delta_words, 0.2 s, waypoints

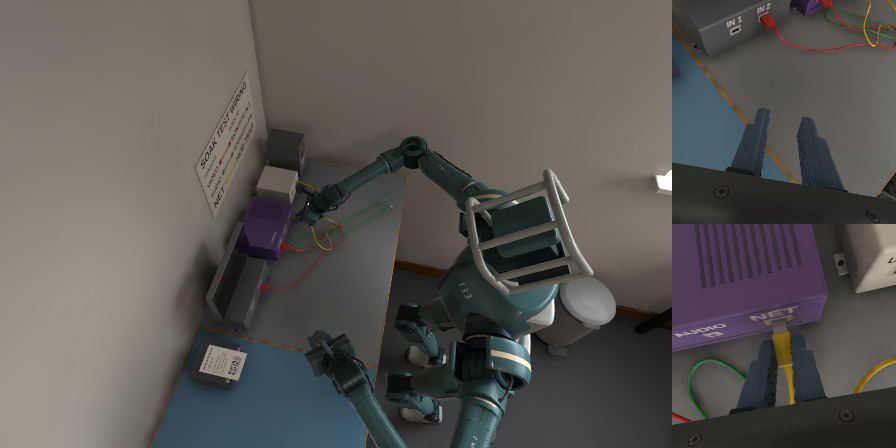R -92 1223 825, -56 82 12, 21 0 98, 14. L -11 1080 346, -35 68 64, 88 0 48, 26. Base. Camera 1271, 3 84 55, 100 -4 0

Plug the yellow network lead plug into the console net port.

R left 6 away 1 tipaway 0 close 14 L right 0 B500500500
